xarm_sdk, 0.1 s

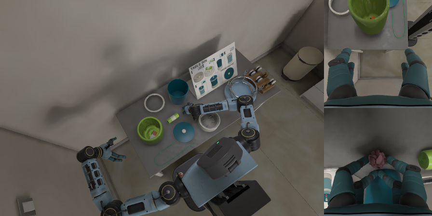R 511 -186 27, 49 -8 -87, 17 99 0, 34, tips 19 -25 130, 19 25 131, -19 6 131, -19 -6 131. L 443 391 266, 0 -50 -87, -100 0 0, 112, tips 19 66 131, 19 -66 131, -19 -66 131, -19 66 131. Base. Camera 91 176 1313, 38 -14 -91, -52 -85 -9
right.set_servo_cartesian([511.5, -186.1, 27.2, 179.9, 30.1, 170.4])
right.set_gripper_position(259)
right.move_thumb(18.6, -25.5, 130.4)
right.move_index(18.6, 24.8, 130.7)
right.move_middle(-18.6, 5.7, 131.0)
right.move_ring(-18.6, -6.2, 130.9)
left.set_servo_cartesian([442.9, 391.1, 265.9, 179.8, -30.0, -89.9])
left.set_gripper_position(850)
left.move_thumb(18.6, 66.1, 131.1)
left.move_index(18.6, -66.0, 131.1)
left.move_middle(-18.6, -66.0, 131.1)
left.move_ring(-18.6, 66.1, 131.0)
base.move(0.0, 0.0, 0.0)

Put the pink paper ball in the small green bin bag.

right.set_servo_cartesian([511.0, -184.0, 48.7, 179.9, 30.1, 170.4])
right.set_gripper_position(142)
right.move_thumb(18.6, -21.1, 129.5)
right.move_index(18.6, 17.6, 129.1)
right.move_middle(-18.6, -2.7, 127.4)
right.move_ring(-18.6, 2.3, 127.4)
left.move_middle(-18.6, -66.1, 131.0)
base.move(0.0, 0.1, 0.0)
